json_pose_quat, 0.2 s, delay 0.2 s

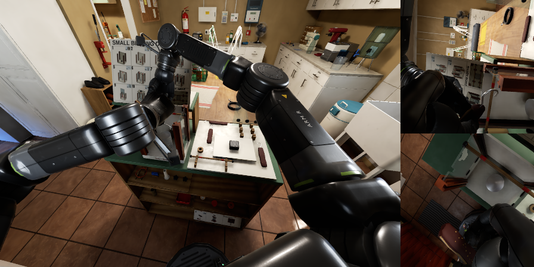R 501 4 335, -68 58 -44, 52 -5 -86, 24, tips 14 20 124, 15 73 125, 7 44 68, -10 41 60, -22 41 54. L 458 -18 317, 70 24 -67, -52 81 -26, 2, tips 15 -34 124, 16 -57 126, 6 -45 62, -10 -42 56, -22 -42 51. Base. Head -20 42. Camera 73 -28 575, 69 -25 -67, -34 -94 0
{"right": {"position": [0.501, 0.004, 0.335], "rotation": [0.507, -0.710, -0.467, 0.146], "gripper": 0.024, "thumb": [0.014, 0.020, 0.124], "index": [0.015, 0.073, 0.125], "middle": [0.007, 0.044, 0.068], "ring": [-0.010, 0.041, 0.060], "little": [-0.022, 0.041, 0.054]}, "left": {"position": [0.458, -0.018, 0.317], "rotation": [0.407, -0.309, 0.860, -0.008], "gripper": 0.002, "thumb": [0.015, -0.034, 0.124], "index": [0.016, -0.057, 0.126], "middle": [0.006, -0.045, 0.062], "ring": [-0.010, -0.042, 0.056], "little": [-0.022, -0.042, 0.051]}, "base": [0.000, 0.000, 0.000], "head": [-0.342, 0.737]}

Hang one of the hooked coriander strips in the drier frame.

{"right": {"position": [0.505, 0.000, 0.337], "gripper": 0.023, "thumb": [0.015, 0.020, 0.124], "index": [0.015, 0.074, 0.125], "middle": [0.007, 0.044, 0.073], "ring": [-0.010, 0.041, 0.065], "little": [-0.022, 0.041, 0.057]}, "left": {"position": [0.458, -0.018, 0.318], "gripper": 0.000, "thumb": [0.016, -0.046, 0.121], "index": [0.018, -0.046, 0.122], "ring": [-0.011, -0.042, 0.056]}, "head": [-0.340, 0.736]}
